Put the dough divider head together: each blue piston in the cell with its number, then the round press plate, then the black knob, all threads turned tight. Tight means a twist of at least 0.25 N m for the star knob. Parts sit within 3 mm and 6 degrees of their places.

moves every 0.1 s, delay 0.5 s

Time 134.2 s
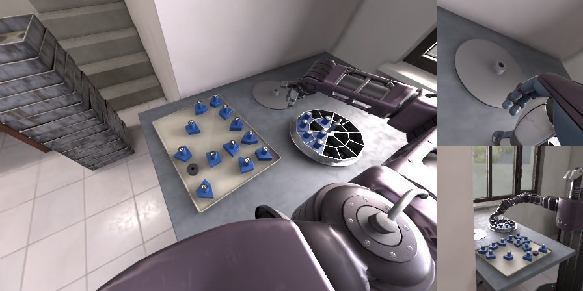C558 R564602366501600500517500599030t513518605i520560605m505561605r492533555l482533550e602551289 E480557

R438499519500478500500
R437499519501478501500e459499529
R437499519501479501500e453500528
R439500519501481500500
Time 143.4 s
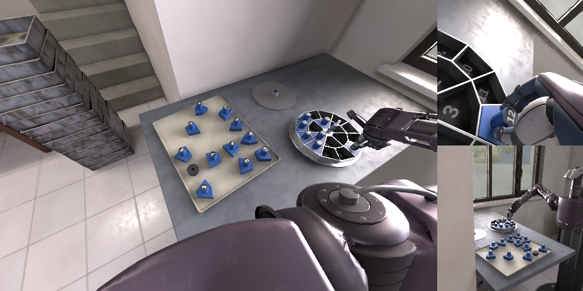C558 R631615319502600502596498529018t513523605i520554606m505553605r492535550l482534545e612534254 E480557

Rt500499500i500501500m500501500
Rt500497500i500503500m500503500
Rt500495500i500505500m500505500
Rt500495500i500506500m500506500r500499502l500500501
Rt500498500i500504500r500499504l500500502
Rr500499504l500500502
Rr500500503l501498503
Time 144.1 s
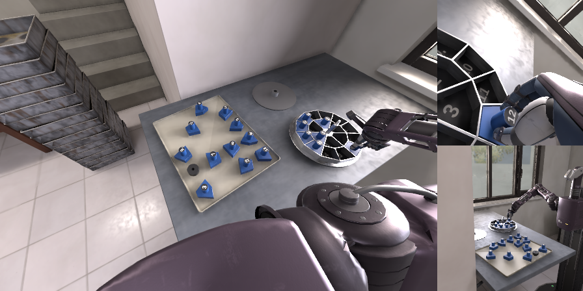C558 R631615319502600502596498529023t513521605i520556606m505556606r492535550l482534545e612534254 E480557

Ri500499500l501499503
Rr500500501
Rr500500501l500500501
R499497500
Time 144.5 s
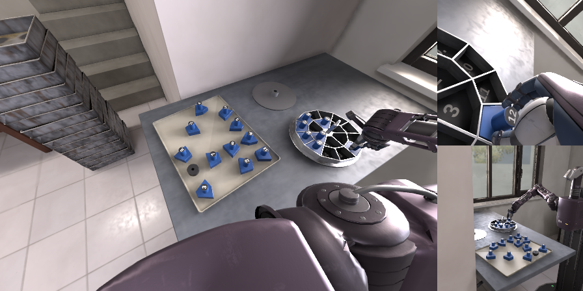C558 R631615319502600502596498529031t513517605i520561606m505561606r492534553l482534547e612534254 E480557

R499487500
R496474501
R484463505500497500500
R470460511499492500500
R457470516499481499500
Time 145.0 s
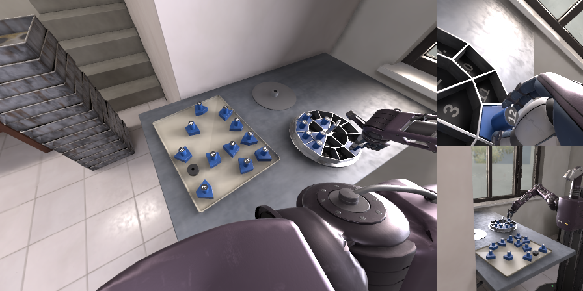C558 R631614319502600502596498529030t513518605i520560606m505561606r492534555l482533550e612534254 E480557

R450484519499471499500
R450494519499465500500
R453498518499463500500
R454500517499463500500
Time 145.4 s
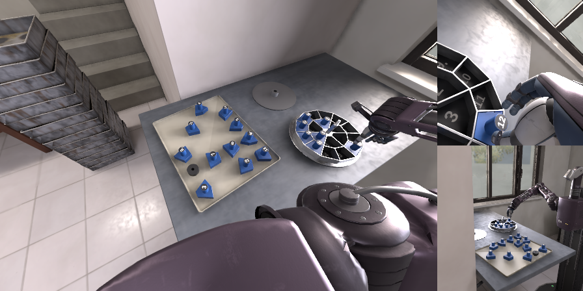C558 R623600322502600502593498536030t513518605i520560606m505561606r492534555l482533550e611530250 E480557

R454500517499463501500e501506507
R452500518500463501500
R451500519500462501500
R449501519499462500500
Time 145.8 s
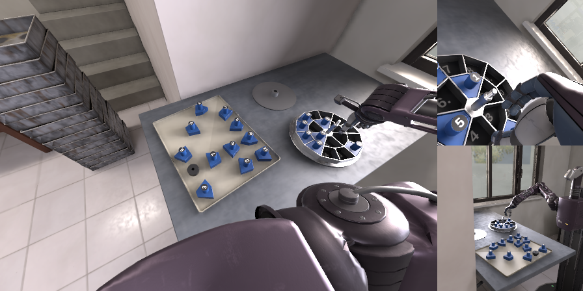C558 R607598328502600501571498571030t513518605i520560606m505561606r492534555l482533550e611530251 E480557

R447500520499463500500
R445500521499463501500
R443500522499463501500
R441500523499464500500
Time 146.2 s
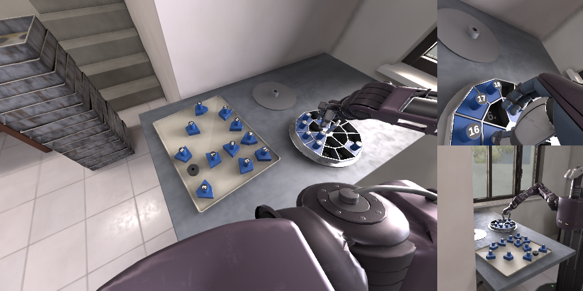C558 R585598336501600501520499598030t513518605i520560606m505561606r492534555l482533550e612532255 E480557

R437500524499464500500
R435499524500465500500
R434499524500466500500
R435499524500469500500e460536553
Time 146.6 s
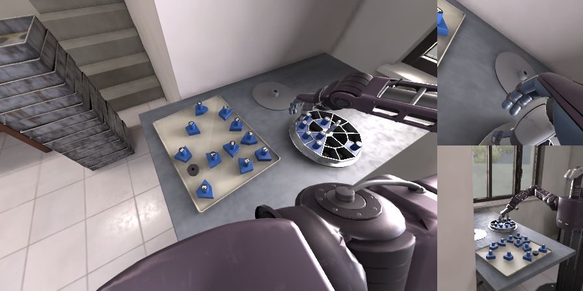C558 R564598345501600500469501595030t513518605i520560606m505561606r492534555l482533550e610539268 E480557

R435500524500472500500e453527551
R435499524500475500500
R434500523500478500500
R434500523501481501500
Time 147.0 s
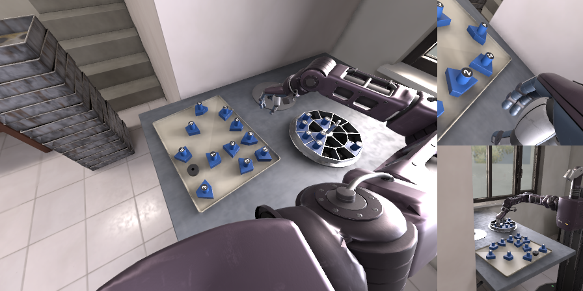C558 R541598353502600499432502574030t513518605i520560606m505561606r492534555l482533550e601557288 E480557

R435500523501485501500e440500533
R436502523501490501500e439495528
R438505523502494501500e440494521
R449515519502497501500
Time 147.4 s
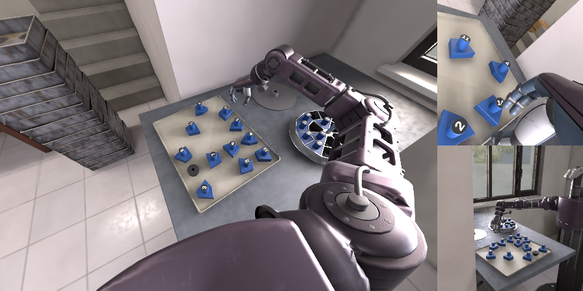C558 R515598363502600498411502545030t513518605i520560606m505561606r492534555l482533550e580567308 E480557

R463523513
R480523507
R493517503
R500509500
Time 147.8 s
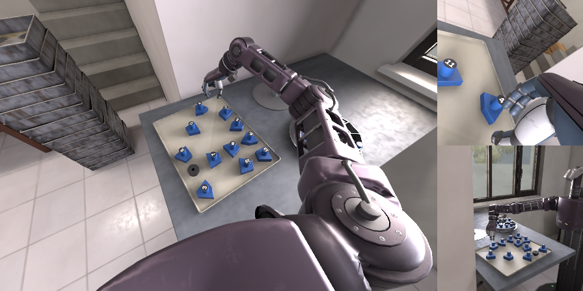C558 R490599373500600499404501529030t513518605i520560606m505561606r492534555l482533550e556566320 E480557

hold
hold
hold
hold
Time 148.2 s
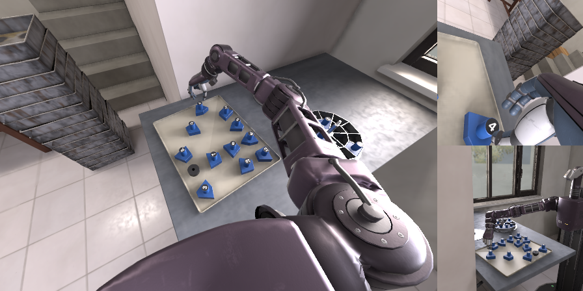C558 R480607377500600500404500528030t513518605i520560606m505561606r492534555l482533550e544568321 E480557

hold
R500499498
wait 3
R500505498
R501511498
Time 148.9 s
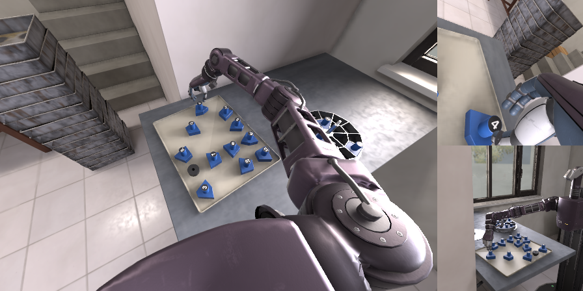C558 R480608377500600500404500528030t513518605i520560606m505561606r492534555l482533550e544569321 E480557

R500516498
R500517498t500507500i500493500m500494500
R499514499
R499510499t500507500i500493500m500494500
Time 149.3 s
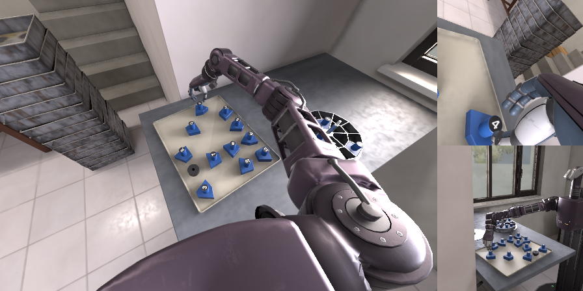C558 R480609377500600500404500528030t513518605i520560606m505561606r492534555l482533550e545569321 E480557

R499505498t500502499m500494499
Ri499498499m500494499
R500501499t501508498i499495498m500498499
Rt501511498r500500498l500500498
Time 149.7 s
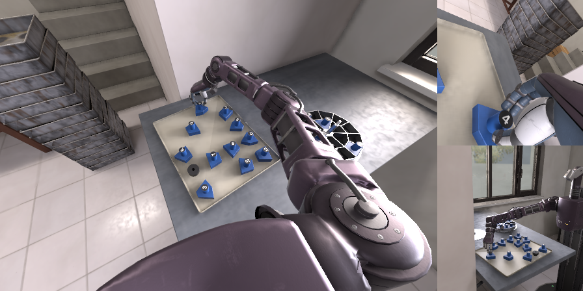C558 R480615377500600500404500528021t513522605i520555606m505556606r492534555l482533550e544572320 E480557

hold
R499495499t501509498m500498499r500500497
R499487499i499495499l501500498
R499474499
R500460499m500497499r500500498l500501498
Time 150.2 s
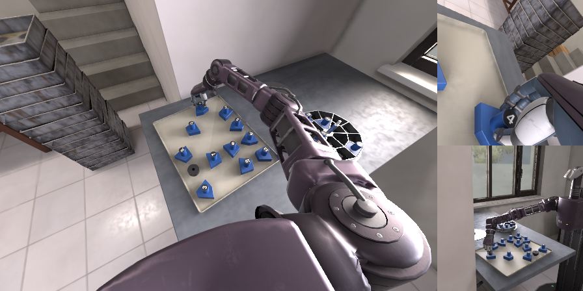C558 R480616377500600500404500528018t513523605i520553605m505553605r492534555l482533549e544573320 E480557

R500450499
R499446499
R499452498r500501499e501472505
R499462498e501473504
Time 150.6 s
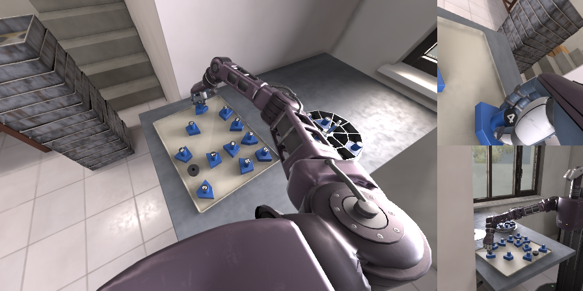C558 R480612376500600500404500528018t513524605i521554606m505554605r492534552l482533547e545571320 E480557

R500473499e502478502
R500484499e500489501
R499491499
R499496499
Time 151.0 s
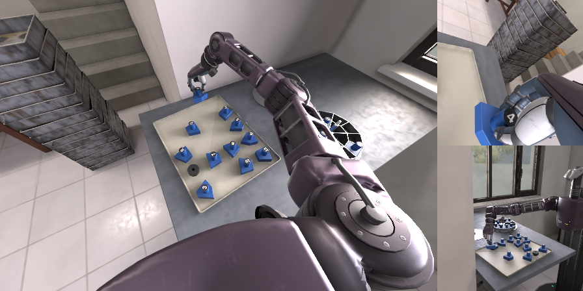C558 R480592376500600500404500528018t513524605i521554606m505554605r492534550l482534545e545561323 E480557

hold
hold
B498497495
B491489481
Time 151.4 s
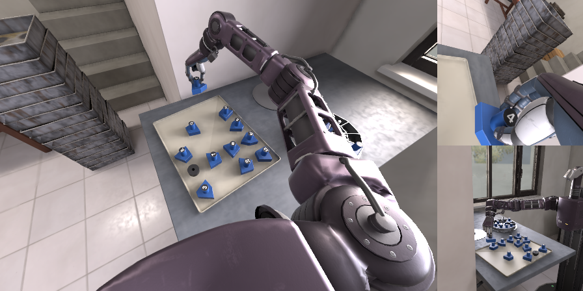C558 R480585376500600500404500528018t513524605i521554606m505554605r492535550l482534545e545556323 E480557

B482479465
B477473456
B479475459
B487484474
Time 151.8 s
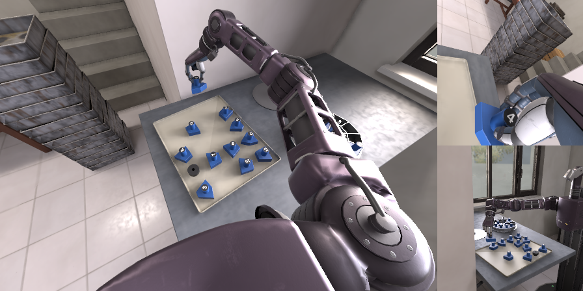C558 R480585376500600500404500528018t513524605i521554606m505554605r492535550l482534545e545556323 E480557

hold
hold
hold
hold
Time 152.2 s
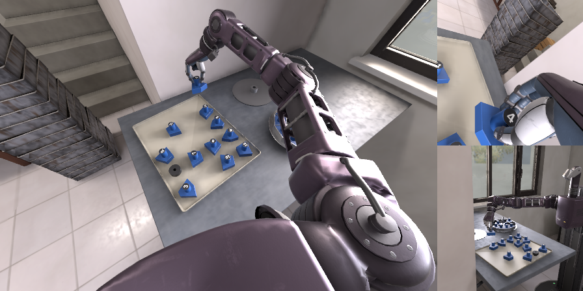C558 R480584376499600500404499528018t513524605i521554606m505554605r492535550l482534545e544556324 E480557

hold
hold
hold
hold
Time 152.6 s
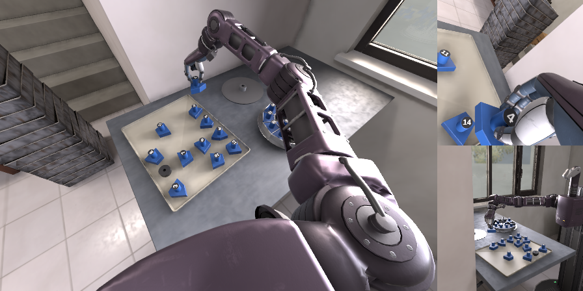C558 R480585376500600500404500528018t513524605i521554606m505554605r492535550l482534545e546556323 E480557

hold
hold
R504490497
R510481495e512485500
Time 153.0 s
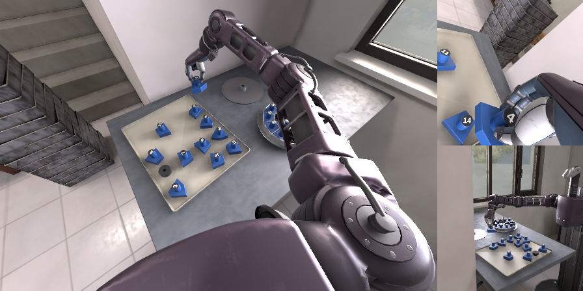C558 R480585377500600500404500528018t513524605i521554606m505554605r492535550l482534545e545556323 E480557

R526479490500502500500e532481496
R543484485500504500500e548486491
R555491481500507500500e558496483
R559496479500509500500e558501479
R560499479499510500500e557503473
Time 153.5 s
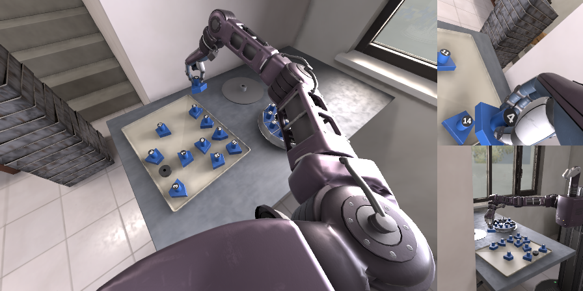C558 R481582376500600500404500528018t513524605i521554606m505554605r492535550l482534545e547553323 E480557

R560500478499509500500e554502469
R561499478499509500500e551499465
R561499479500510499500
R561499479500510499500
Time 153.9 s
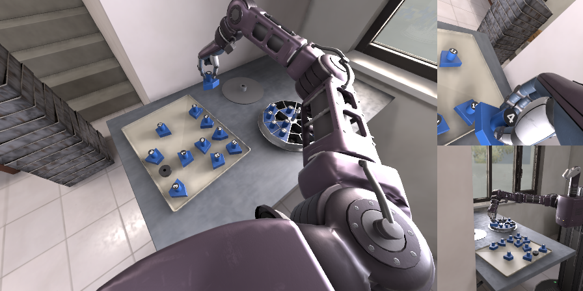C558 R498577370500600501406500535018t513524605i521554606m505554605r492535550l482534545e569550317 E480557

R561499479499510500500
R560499479499509500500
R560500479499509500500
R560503479500509499500
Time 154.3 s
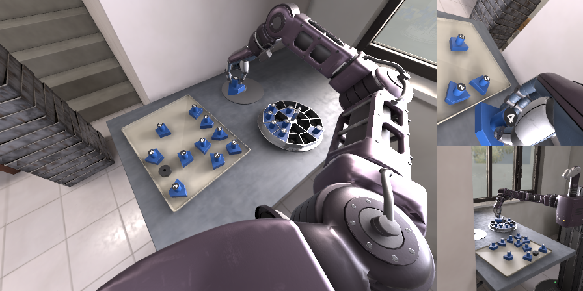C558 R523577362499600500412499547018t513524605i521554606m505554605r492535550l482534545e589550304 E480557

R559508480500510499500
R556516481500510500500
R552524482499509500500
R543536485
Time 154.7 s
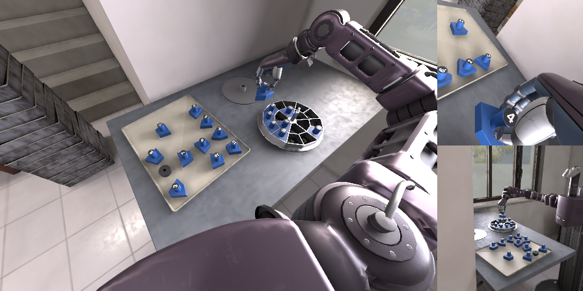C558 R547577354499600500419499559018t513524605i521554606m505554605r492535550l482534545e603549286 E480557

R531546489500503499500
R518547494
R507539498
R501527500
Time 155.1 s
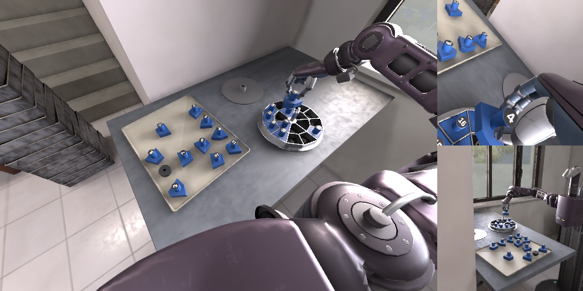C558 R571582346499600501428499569018t513524605i521554606m505554605r492535550l482534545e611545268 E480557

R499516500
hold
R498501499
hold
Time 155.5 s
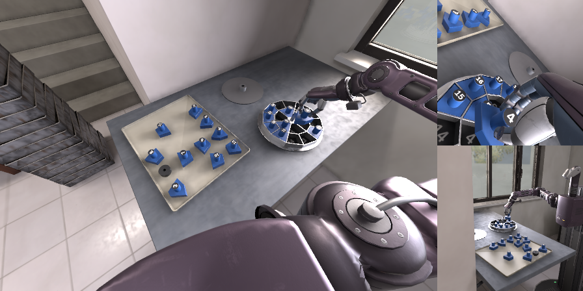C558 R582599343500600500430500572018t513524605i521554606m505554605r492535550l482534545e612545264 E480557

hold
R499499500
hold
hold
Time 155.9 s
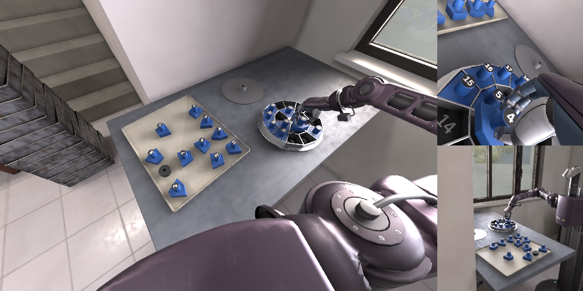C558 R583605343500600500431500572018t513524605i521554606m505554605r492535550l482534545e612545264 E480557

R498499501
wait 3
R499502499e500506500
R500505499500501501500
R500507500
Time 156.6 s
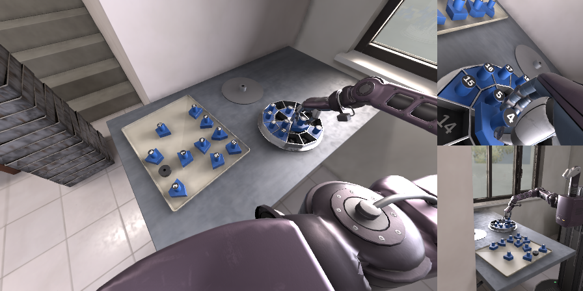C558 R582605343500600500430500572018t513524605i521554606m505554605r492535550l482534545e612545265 E480557

R500507500
R499510500
R499513500
R499513500
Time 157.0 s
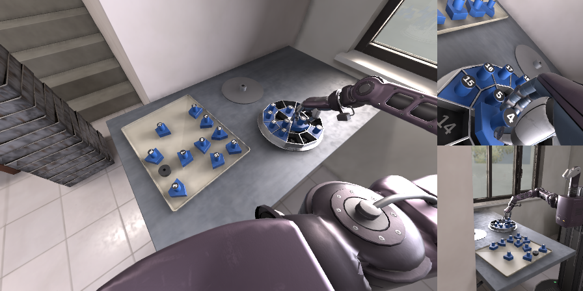C558 R582605343500600500431500572018t513524605i521554606m505554605r492535550l482534545e612545264 E480557

R499512499
R499508499
R498505500
hold
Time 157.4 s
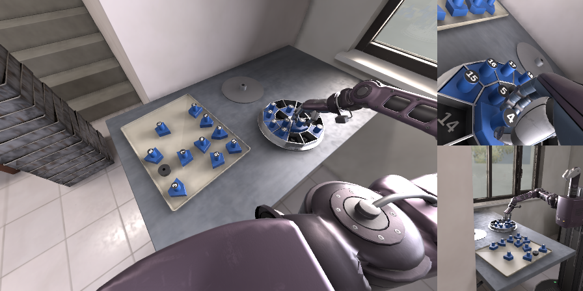C558 R583610343499600500431499572018t513524605i521554606m505554605r492535550l482534545e612546265 E480557

hold
Rt501506499
R499500500t500502500i500498500m500499500
Rt500499500i500501500m500501500
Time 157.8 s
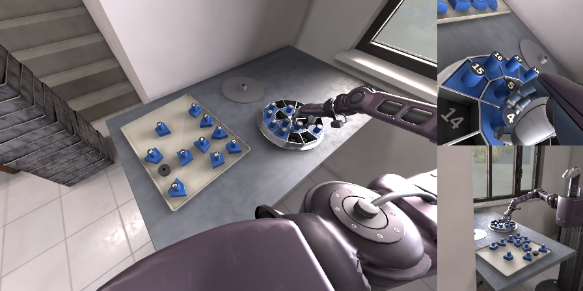C558 R582613343499600500431499573018t513524605i521554606m505554605r492535550l482534545e611546266 E480557

Rt500497500i500504500m500504500
Rt500495500i500505500m500506500
Rt500495500i499507500m500506500r500500502l500500501
Rt500498500i499504500m500503500r500499504l500499503
Rr500499504l500499503
Ri500500499
Rr500500502l500500501
Rl501500501
